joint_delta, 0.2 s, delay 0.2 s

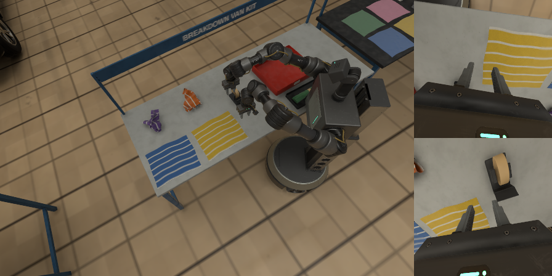R joints 119 2 -133 56 -73 47 19, 652 -168 171, 0 0 -100, -86 -50 0, 40. L joints 124 -2 -115 80 -70 37 111, 543 21 172, 0 0 -100, 87 50 0, 40. Torso joints 604. Base. Camera 584 810 1407, 14 -43 -89, -99 -13 -9

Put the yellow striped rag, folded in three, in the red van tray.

R501503501503500498500500 L500498500499500500501500 B502500559
